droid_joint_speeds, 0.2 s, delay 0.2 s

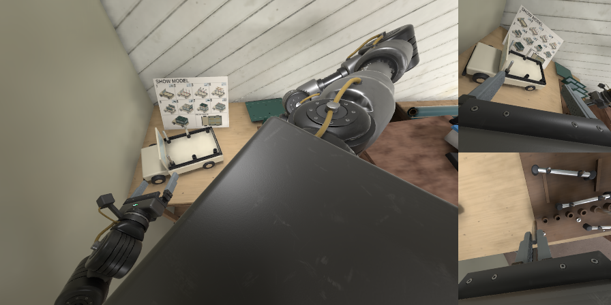R joints 76 99 -123 136 -51 -30 -16, 161 -481 163, 0 0 -100, -74 -67 0, 11. L joints 23 19 -58 135 -22 -58 -111, 385 -68 317, 52 -77 -38, -68 -64 36, 110. Torso joints 922. Base. Head -52 57. Camera 93 -55 784, 33 -42 -84, -79 -62 0

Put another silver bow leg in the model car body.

[0.10, -0.80, 0.20, -0.08, -0.38, 0.10, 0.90, 1.00, 0.01, 0.01, 0.00, 0.00, -0.01, 0.01, 0.02, 0.00, 0.000, 0.000, 0.000, 0.00, 0.00, 0.00]
